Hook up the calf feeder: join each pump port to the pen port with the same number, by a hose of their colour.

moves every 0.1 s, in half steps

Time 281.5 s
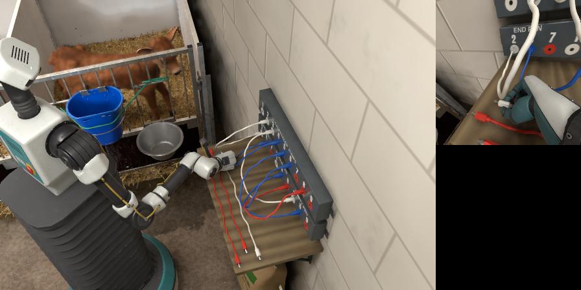C548 R492833533481573566596499529004t516532624i516560626m507544574r490540566l479539560e417799440

Rt499500500i500496499
Rt500512496i502485495m500500498r500500499l500501499
Rt502525490i505472488m500500497r500500497l501500497
Rt503533485i507465482m500500497l501500497
Rm500500497r500500497l501500497
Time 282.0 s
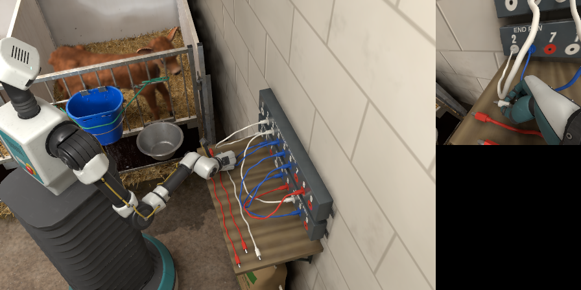C548 R492833533481573566596499529002t516534624i516557626m507544571r490540563l479539557e417799440

Rm500500497r500500497l501500497
Rt503533485m500500497r500500497
Rm500500497r500500497l500500498
hold
R494500498498502501500i507465481m500500497r500501497l500501498
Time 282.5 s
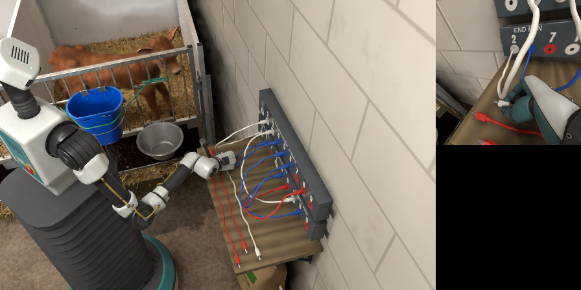C548 R492833533481573566596499529001t516534624i516557626m507544567r490540559l479539554e417799440

R492484500498506501500
R485460500499512504500m500500497
R476434498500522506500t502531487i506468484m500500497r499501499l500501499
R463428492502530509500t502526490i505472487m500501498r499501499
R452436487503536513500t503529488i506469485
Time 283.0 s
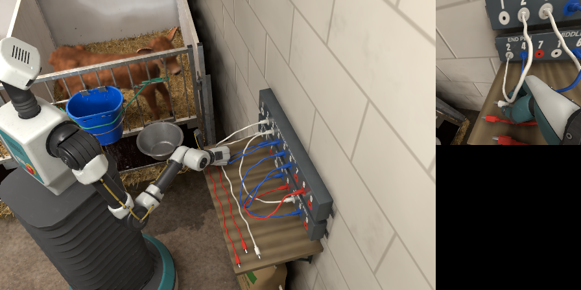C548 R487821531489572568599504512002t516534624i516557626m507545563r490542557l479541552e412800440

R447442482502538515500t504533485i507466482r500501499l500501499
R450446478503538519500t504535484i507464481
R461444477503536519500r500501499
R474440474501536519500
R484434473500536516500
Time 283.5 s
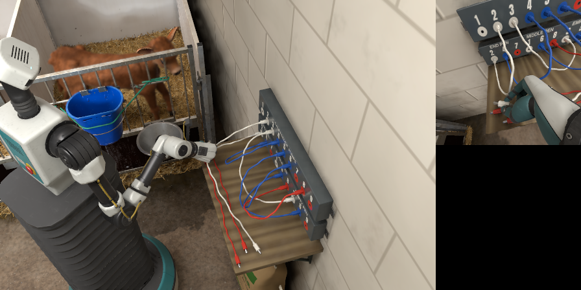C548 R478807526501570572596519480002t515534624i516557627m507545563r490543556l478542551e401803444

R495432474498538516500
R502434476498538514500
R506438477497538512500
R510442480497540510500
R510444486498540506500
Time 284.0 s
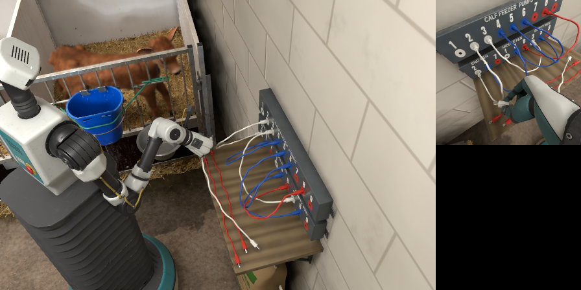C548 R480793519517571568582528450002t515534624i516557627m507545563r490543556l478542551e403802458

R514446495501540504500
R516448502501540504500
R520450511501542504500
R523452523501542502500t504528489i506470486m500500499
R526454534501540502500t503524491i505474488r500501499
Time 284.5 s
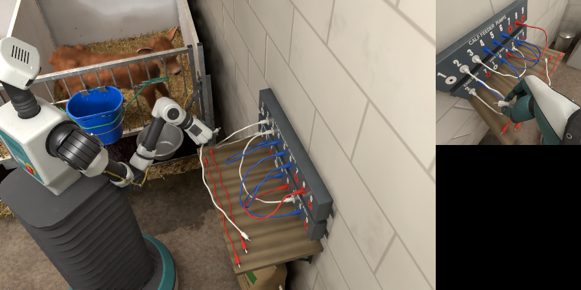C548 R486781521538571559558532425002t515534624i516557627m507545562r490543556l478542551e406796478

R529458545501540502500t502517494i503480492
R535460557501540502500
R545460572502538501500t502518494
R558466577501532502500
R573480577500524506500
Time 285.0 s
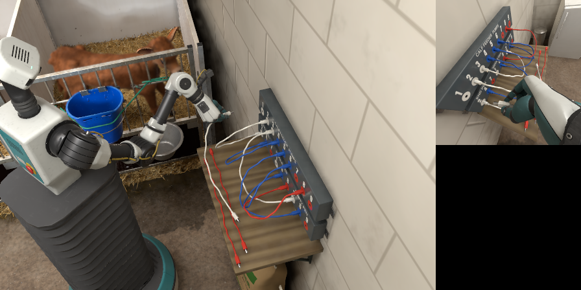C548 R499772537553572545531533411003t514533625i516557626m507545562r490543555l478542551e416781498

R583504563498514508500t503522493i504477491m500500501
R589532546498506508500t504526491i505474489
R584550528t504529489i506471487
R570548518501500502500t504531486i505468483
R549536511t505534484i507465481
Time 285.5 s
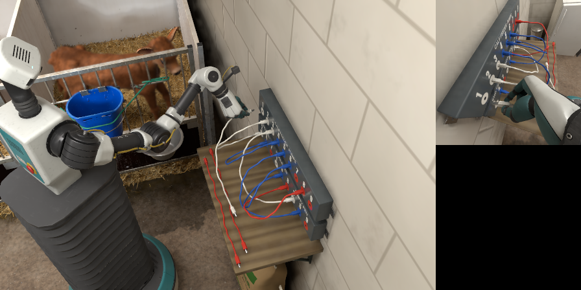C548 R520781547552575541524534409002t514534625i516557627m507545563r490543555l478542551e431767503

R531524506t506535483i508464480
R515514504
R504504501t506528488i506470486m500500499
Rt504520493i504478491
Rt504518494i503481493
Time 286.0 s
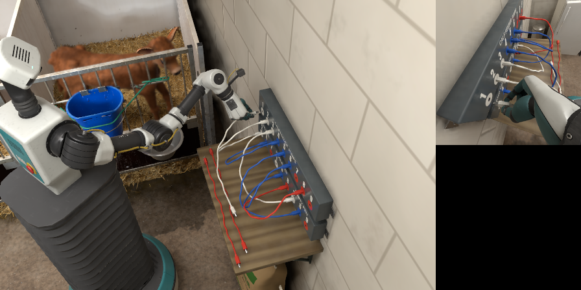C548 R523784547552575542525534409002t514534625i516557627m507545562r490543555l478542551e433765502

hold
hold
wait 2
R496494499
hold
hold
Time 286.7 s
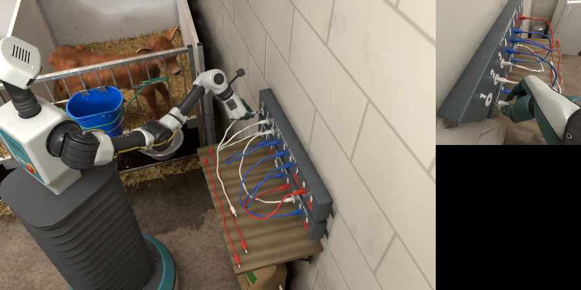C548 R523784547552575542525534409003t514534625i516558627m507545562r490543555l478542551e433765502

hold
R504494501501512496500
R510494503502524494500
R513494506502520494500
R511494505
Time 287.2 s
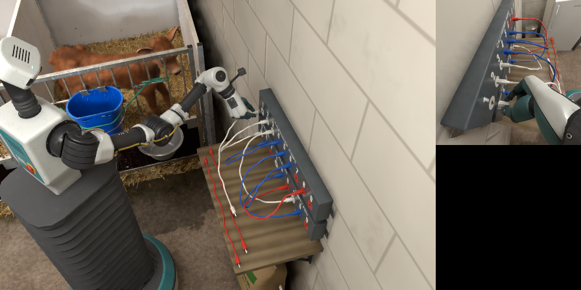C548 R526783548558573536515534407003t514534625i516558627m507545562r490543555l478542551e434761505

R512494503
R512494501
R512496503
R511494507t504520493i504478491
R510494509t506523491i505475489m500500501r500500501
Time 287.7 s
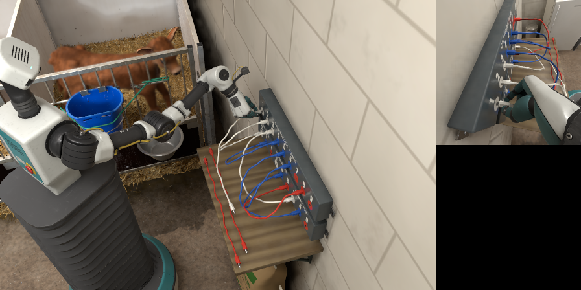C548 R528783549558573536515534407002t514534625i517558627m507545562r490543555l478542551e436756506

R510496509t505526490i505472487
Rt506529488i505468485
Rt507531486i507465482
Rt508534484i508462480
hold
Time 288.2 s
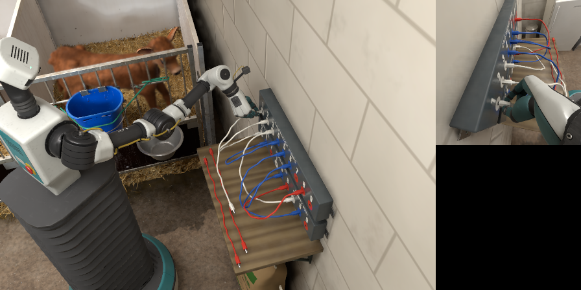C548 R529783549558573536515534407001t513536624i516559627m507545563r490543556l478542551e437754506

Rt508533484
Ri508462480
hold
Rt504517494i504479493
R501496502t500499500i500499500
R499496502t500497500i499502499
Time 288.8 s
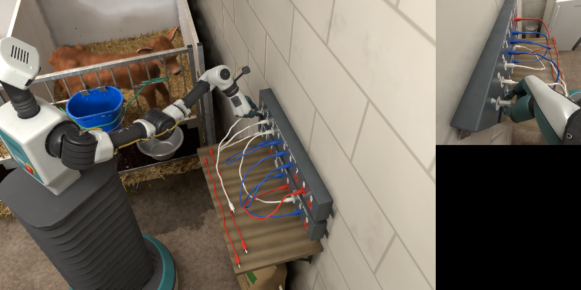C548 R529783549558573536515534407002t513536624i517561628m507545563r490543556l478542551e437754506

Rt500495500i498503499
R492500500501496498500t501493500i499506498m500500502r500499502l500499501
R479500494502492494500t501495500i499504498m500498506r500500504l501497503
R468504489502488492500t502499500i500501499m499499504r500499504l500499504
R466504489503488490500i500498500m499498505l500499503
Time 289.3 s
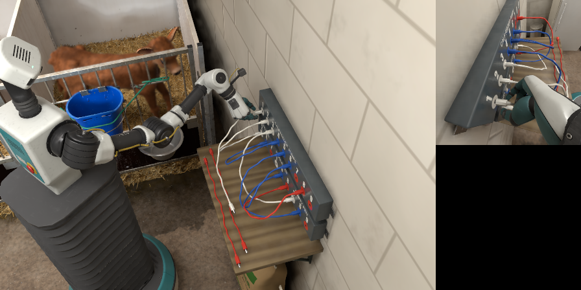C548 R527784549559571540520534408011t514529624i515566625m507544568r490543560l478540554e434762504

R473502491502490492500m500498504r500497504l500499505
Rm500499504r500498504
Rr500499504l501500504
R498498499m500501502
Rt500504500i501495500m500501502r500500502
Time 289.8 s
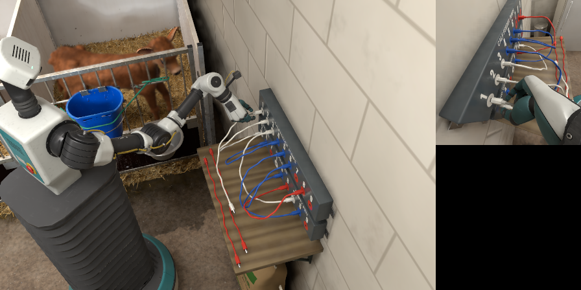C548 R524785548559568543525535410008t515530624i515564626m507543573r490540565l479539560e431768501

Rm500501502
Ri501495500
Rt500499500i500499499
Rt501505499i501493498m500500499r500500499l500500499
Rt500502500i500499500m499500500r499500500l500500499
Rt500506498i500494498m500500499r500500499
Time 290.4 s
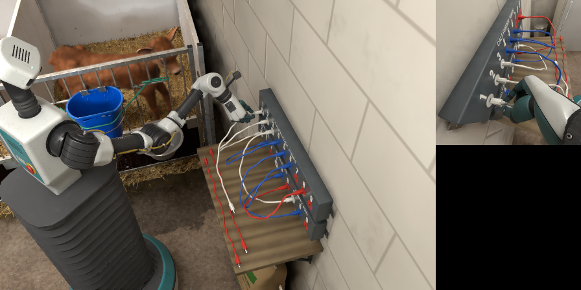C548 R524785547559568543525534410000t516536624i516556625m506543574r490540566l479539559e431768501

Rt501513496i502487495m500500497r500500497l500500498
Rt501511497i502488496l501500497
Rt500507498i501492497m500500497r500500497
R498494499t501507498m500500497r500500497l501501498
R502496501m500500497r500500497l501500498
